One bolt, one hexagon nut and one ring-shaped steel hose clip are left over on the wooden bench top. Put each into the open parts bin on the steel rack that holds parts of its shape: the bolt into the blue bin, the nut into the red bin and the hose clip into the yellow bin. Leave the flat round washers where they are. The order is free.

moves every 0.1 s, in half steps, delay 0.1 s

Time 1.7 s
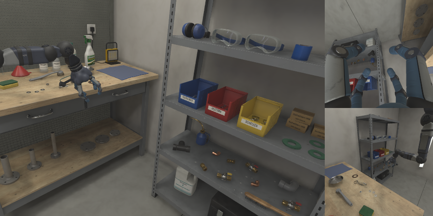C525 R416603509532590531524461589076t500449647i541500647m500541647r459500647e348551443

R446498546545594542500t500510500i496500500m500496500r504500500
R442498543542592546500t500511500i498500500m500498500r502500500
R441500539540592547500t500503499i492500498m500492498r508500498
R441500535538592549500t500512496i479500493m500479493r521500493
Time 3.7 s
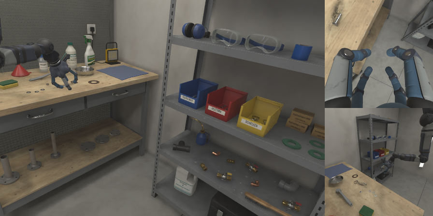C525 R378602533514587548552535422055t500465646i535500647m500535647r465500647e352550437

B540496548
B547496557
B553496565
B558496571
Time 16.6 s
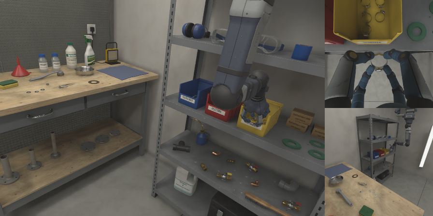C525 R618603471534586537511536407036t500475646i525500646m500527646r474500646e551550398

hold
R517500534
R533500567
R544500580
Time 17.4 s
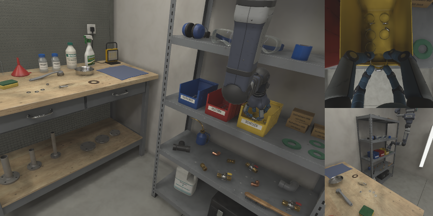C525 R629605490534586537511536407036t500475646i525500646m500527646r474500646e566551415

R542546552500500500500
R533548541
R526544528t500505498i493501497m500493497r506499498
R517536517t500502499i497500499m500498499r502500499
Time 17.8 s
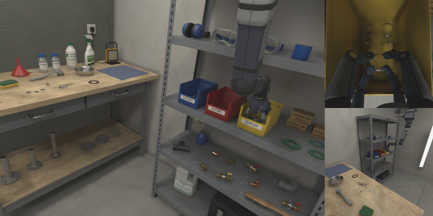C525 R638615502533587537512535407036t500475646i525500646m500527646r474500646e576547428

R509526511t500499500i501500500m500501500r499500500
R504512504
Rt500499500i501500500m500501500
Rt500499500i501500500r499500500
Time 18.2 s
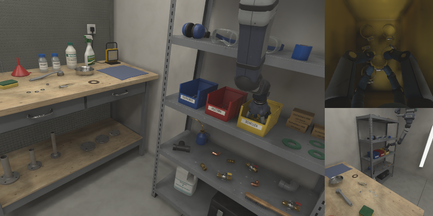C525 R641620505533587537512535407039t500473646i527500647m499529647r472500646e579545432

Rt500497500i503500500m500503500r497500500
Rt500496500i504500500m500504500r496500500
Ri504500500m500503500r497500500
Rt500498500
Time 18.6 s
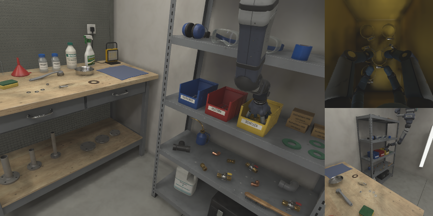C525 R641620505533587537512536407044t500471647i529500647m499531647r470500646e579545432

R500502500t500499500
hold
hold
hold
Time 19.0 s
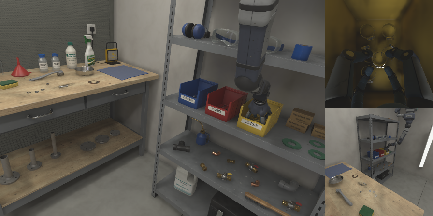C525 R641621505533587537512535407048t500468647i532500647m499532647r468500646e579545432

R493478491
R482456480
R467442465
R458434454
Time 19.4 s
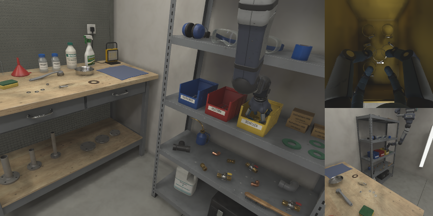C525 R638614502533587537512536407048t500468647i532500647m499532647r468500646e577547429

R447444439
R441458433
R441476433
R448488444
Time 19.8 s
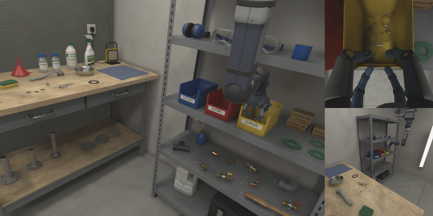C525 R626603489533586538512536407048t500468647i532500647m499532647r468500646e565551415

R469496465
R491500489
hold
hold
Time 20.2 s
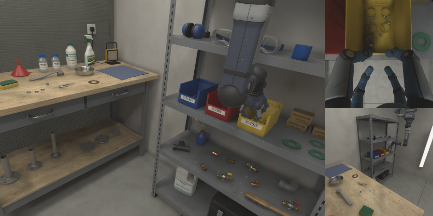C525 R621602483533586537512536407048t500468647i532500647m499532647r468500646e559551406

Rt500499500i501500500r499500500
Rt500492502i512500503m501507502r489500503
Rt500475505i539500503m501525505r462500504
Rt500458503i562500494m500541503r438500494
Rt500455498i567500482m500544498r433500482
Rt500471495i548500479m500532495r452500479
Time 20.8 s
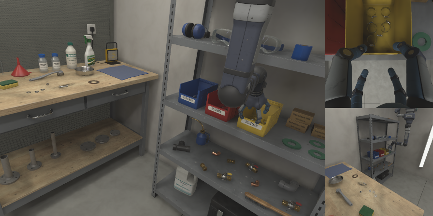C525 R621602483533587537512536407094t500444652i566500651m500554652r435500651e559551406

Rt500486496
Rt500495498i507500494r489500492
Ri504500496
Rt500499500i506500494
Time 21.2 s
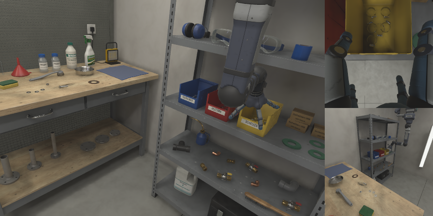C525 R621602483533587537512536407150t500415647i610500634m500585647r388500631e559551406

R491500493500498500500t500506500i505500495m500498500
R464502475500492500500t500510500m500494500
R436502469500484500500t500512500m500491500
R426502492500476500500t500510499m500490499
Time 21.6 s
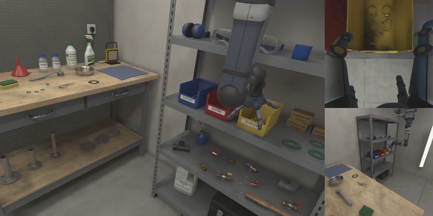C525 R617602481532587538514535408148t500419647i610500633m500583647r385500629e557551403

R437500515500474500500t500507500m500490500
R463500515500484500500t500506500m500490500
Rt500505500m500490500
Rt500505500m500489500
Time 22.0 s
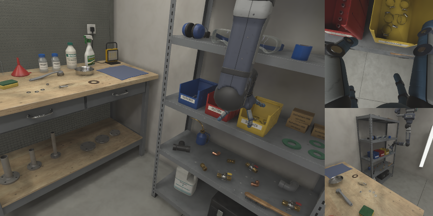C525 R605602481527587542528535411124t500430647i610500633m500570647r385500629e554550396

Rt500506500m500489500
Rt500507500m500489500
Rt500507500m500489500 B500501500
Rt500507500m500489500 B501504502
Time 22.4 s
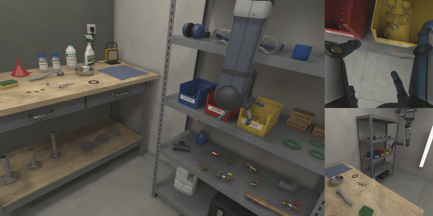C525 R604602481526587543528535411104t500438647i610500633m500557647r385500629e554550397

Rt500507500m500488498 B503508505
Rt500508500m500488494 B505514508
Rt500507500m500488490 B506520511
Rt500509500m500489488 B508525514
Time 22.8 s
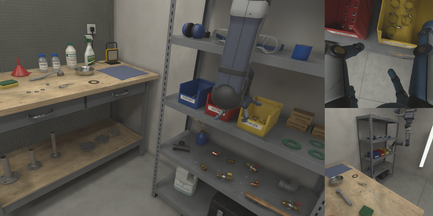C525 R601602484526587543530535411081t500447647i610500633m500543645r385500629e551550399

Rt500510497m500490491 B510529517
Rt500511492m500490495 B511534520
Rt500511489m500489498 B512539522
Rt500510489m500492500 B513544524
